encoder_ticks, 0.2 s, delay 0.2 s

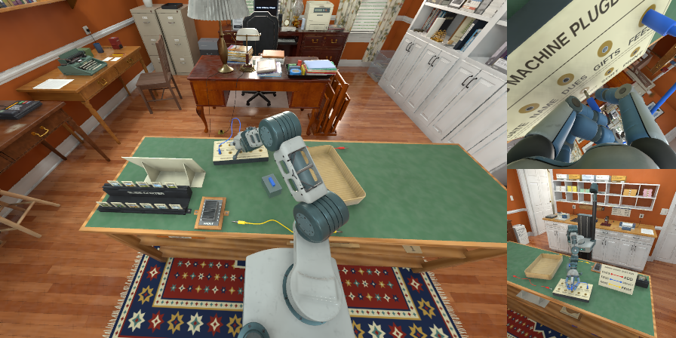R joints 7 -39 49 94 10 -13 10, 782 264 73, 74 26 -62, 58 22 78, 0, tips 0 21 130, 22 0 158, 0 -18 95, -22 0 158. Torso joints 580. Base. Head 1 51. Camera 16 165 752, 63 2 -77, 2 -100 0
2122,1606,2606,3114,2165,1897,2156,0,0,21,130,22,0,158,0,-18,95,-22,0,158,580,0,0,2048,2064,2626

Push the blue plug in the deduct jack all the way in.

2126,1605,2580,3123,2158,1924,2153,0,0,26,125,22,0,158,0,-23,97,-23,0,158,580,0,0,2048,2063,2626
